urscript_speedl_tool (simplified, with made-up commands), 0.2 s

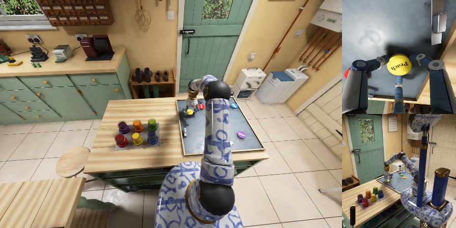R 148 714 625, 1 100 0, -95 1 30, 50, tips 0 -32 146, 29 17 146, -29 17 146. Base. Head -4 50. Camera 742, 0 77 64, 100 0 0

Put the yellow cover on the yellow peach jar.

speedl(in_tool([0.033, 0.029, -0.100, 0.00, 0.00, 0.00]), a=5)
rq_move(191)
set_thumb([0.000, 0.000, 0.000])
set_index([0.000, 0.000, 0.000])
set_middle([0.000, 0.000, 0.000])
set_base([0.000, 0.000, 0.00])
set_head([0.00, 0.00])
